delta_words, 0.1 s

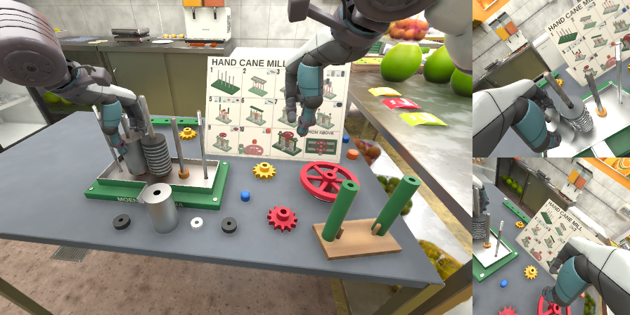R 122 183 377, 0 100 -1, -13 1 99, 18, tips 22 31 153, 23 85 155, 8 54 93. L -262 266 439, -1 100 1, -11 1 -99, 45, tips 21 -25 153, 34 -91 154, 9 -90 154. Base. Head 7 36. Camera 397, 0 59 81, 100 0 0

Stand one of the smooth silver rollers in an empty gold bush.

R near 1 open 1t500500500i500500500m500500500 L up 2 near 1 tipaway 0 close 15t502478495i499511498m500510497 B500500500 E501500
